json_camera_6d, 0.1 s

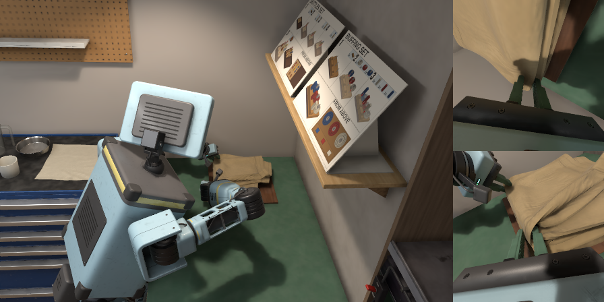R -46 161 1875, 14 -6 99, 97 20 -13, 17. L -56 35 2055, 44 31 84, -89 27 37, 20. Base. Camera 1241, 4 -83 -56
{"right": {"position": [-0.046, 0.161, 1.875], "rotation": [0.193, -0.978, -0.085, 0.971, 0.203, -0.127], "gripper": 0.017}, "left": {"position": [-0.056, 0.035, 2.055], "rotation": [0.113, 0.912, -0.394, -0.889, 0.270, 0.370], "gripper": 0.020}, "base": [0.000, 0.000, 0.000]}

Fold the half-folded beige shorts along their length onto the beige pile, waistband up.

{"right": {"position": [-0.044, 0.165, 1.876], "rotation": [0.198, -0.977, -0.074, 0.970, 0.207, -0.130], "gripper": 0.018}, "left": {"position": [-0.056, 0.035, 2.054], "rotation": [0.112, 0.912, -0.393, -0.889, 0.269, 0.370], "gripper": 0.020}, "base": [0.000, 0.000, 0.000]}
